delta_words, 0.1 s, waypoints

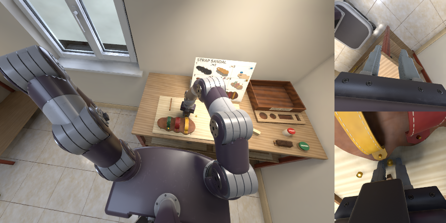R 142 815 456, 1 100 -1, -95 1 30, 24. L -354 677 295, -1 100 1, -42 -1 91, 38. Base. Camera 842, 0 86 51, 100 0 0

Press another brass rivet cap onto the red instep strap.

R right 0 close 24 L right 0 tipaway 0 B500501500
